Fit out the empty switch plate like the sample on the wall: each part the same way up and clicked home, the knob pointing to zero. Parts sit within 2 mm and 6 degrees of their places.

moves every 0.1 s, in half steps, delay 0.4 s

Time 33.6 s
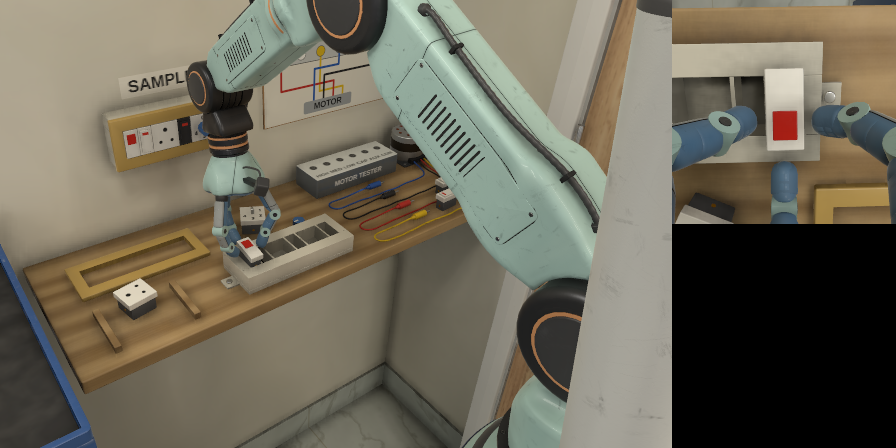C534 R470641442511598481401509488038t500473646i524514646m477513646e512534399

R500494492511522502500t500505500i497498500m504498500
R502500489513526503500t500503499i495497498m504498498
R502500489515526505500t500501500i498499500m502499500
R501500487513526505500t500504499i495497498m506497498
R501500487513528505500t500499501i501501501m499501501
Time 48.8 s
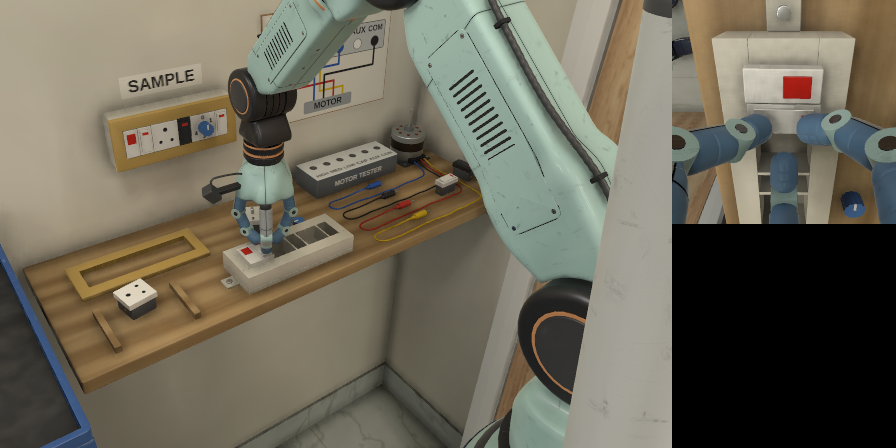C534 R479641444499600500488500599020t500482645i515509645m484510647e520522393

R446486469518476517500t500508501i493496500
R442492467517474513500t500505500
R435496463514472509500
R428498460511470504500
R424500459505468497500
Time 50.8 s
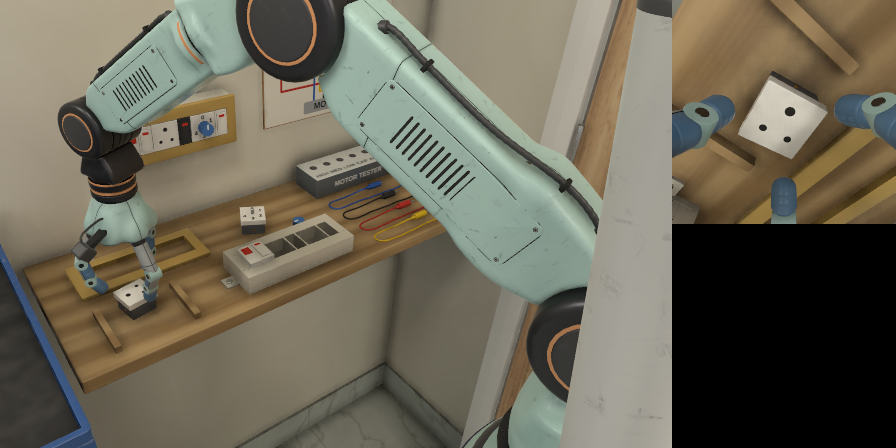C534 R432642418500600500426500567068t500458647i537521646m464521647e497535382

R502516498498500502500
R500510500
R500502500500500500500
R500500500
Rt500505500i496498500m505497500
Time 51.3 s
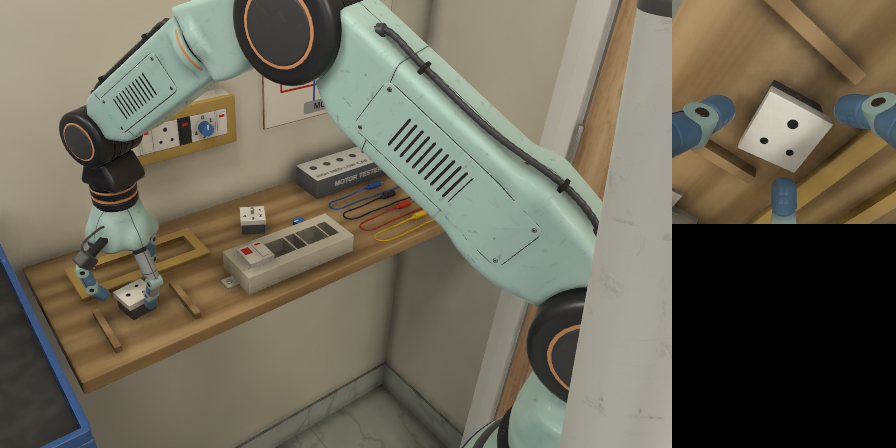C534 R433646417500600500426500567068t500458647i537521646m464521647e497536382

hold
Rt500505500i496498500
Rt500505500i496497500m505497500
Rt500505500i496497500m505497500
Rt500505500i496497500m505497500
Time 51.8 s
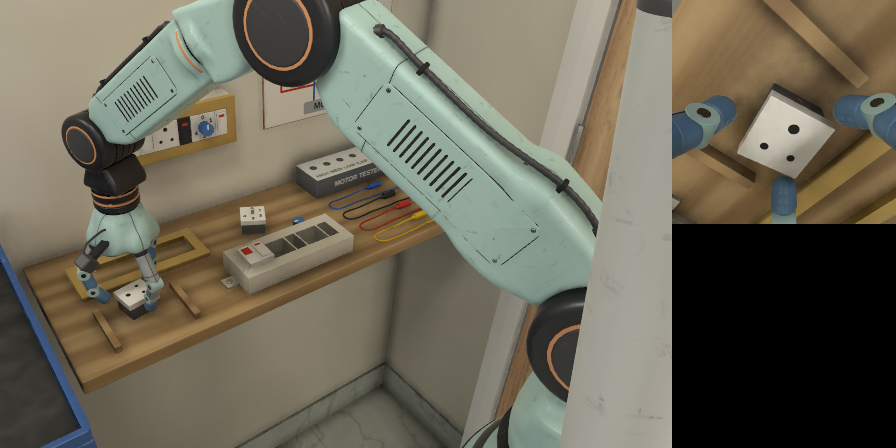C534 R433646417500600500426500567063t500461647i535520646m466519647e497536382

Rt500505500i500501500m501500500
Rt500505500i500501500
Rt500505500
Rt500503498i492496498m508495497
Rt500507497i485491496m515491495
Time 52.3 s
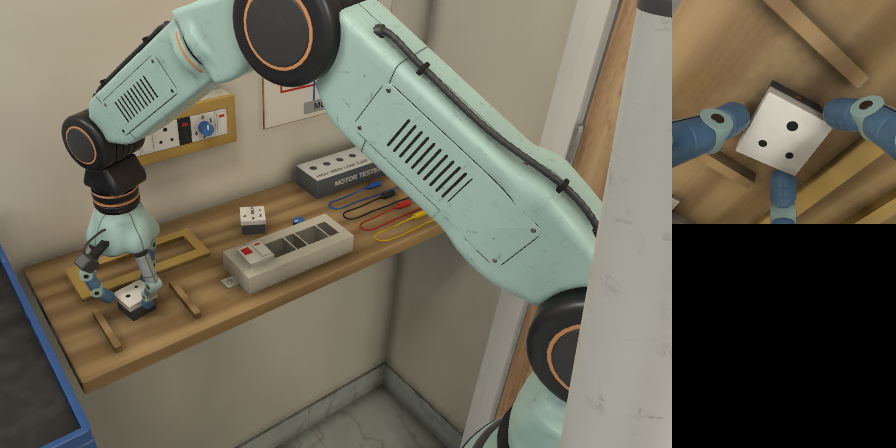C534 R433646417500600500426500567051t500468647i531517647m471516647e497536382

Rt500511495i480489493m520489492
Rm519491493
Ri482492494m518492493
hold
Rm518493493
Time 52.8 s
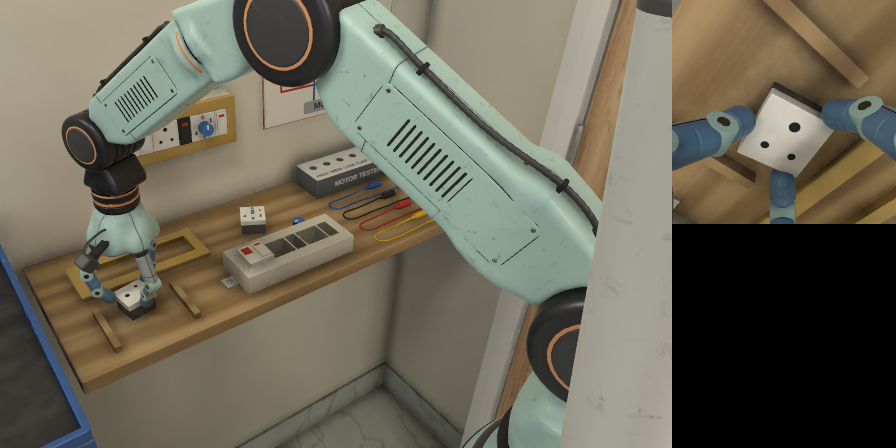C534 R433646417500600500426500567046t500472646i530516646m472514646e497536382

hold
R500496500
R500476500
R500454502500502500500
R509436506500510500500
R521432512500520500500
R532450518500528500500
R538472523500536500500i481493493m519493493
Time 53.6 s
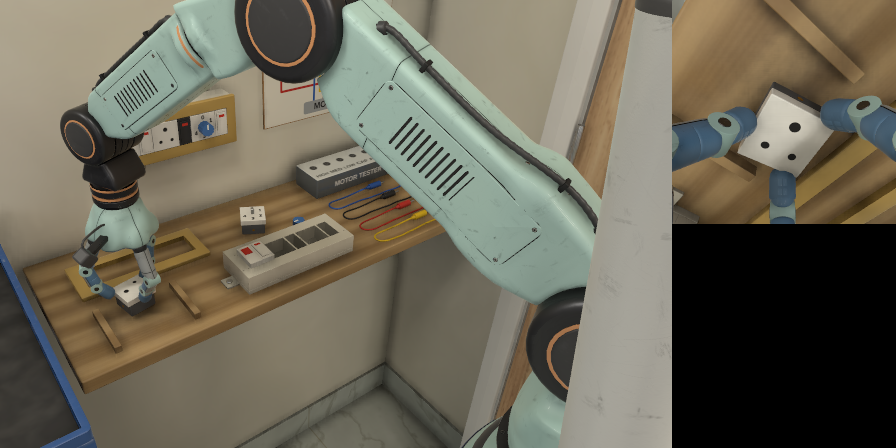C534 R433643417500600500426500567045t500473645i530516646m473514646e497535382

R538488523500538500500
R540496522500538500500
R540500522500538500500
R540500522500538500500
R540500522500538500500
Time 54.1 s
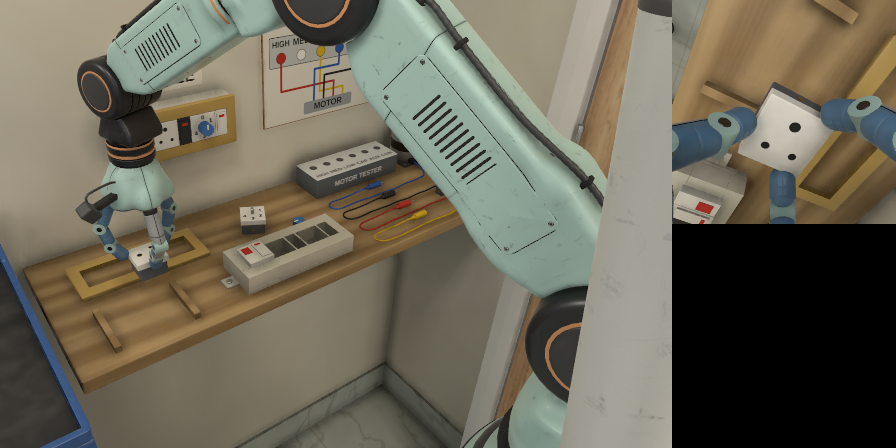C534 R440630421499600500444500583045t500473645i530516646m473515646e504527381

R538500523502538500500
R540500522502538500500
R540498522500538500500
R538500523500538500500
R538500523500538500500
